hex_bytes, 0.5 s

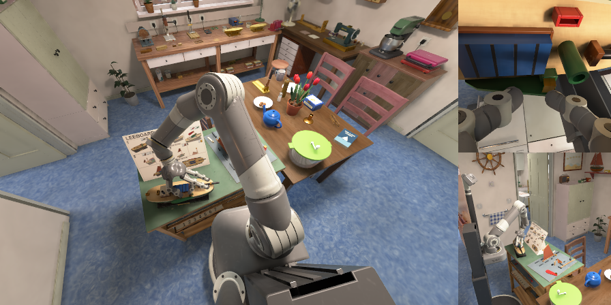R -223 743 280, 28 84 -47, 95 -18 24, 24, tips 0 -25 176, 30 125 157, 0 22 178, -30 122 159. Camera 869, 0 82 58, 100 0 0

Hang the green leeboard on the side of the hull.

8487E18788008007FFD6C800800800800800800800800800800800800
